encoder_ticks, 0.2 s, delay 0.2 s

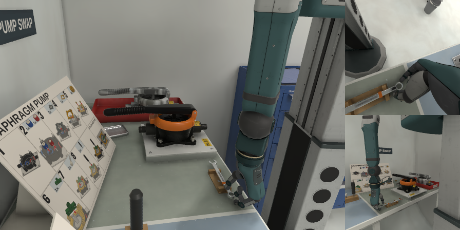R joints -58 92 90 -2 -71, 261 271 26, 38 -47 -80, -50 62 -60, 16, tips 15 25 124, 15 68 125, 6 43 74. Torso joints 982. Base. Camera 455 801 478, -3 -92 -39, -100 2 4
1388,3094,3076,2021,1241,16,15,25,124,15,68,125,6,43,74,982,0,0,2048

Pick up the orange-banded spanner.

1415,3092,3087,2011,1214,15,15,26,124,15,68,125,6,43,75,982,0,0,2048
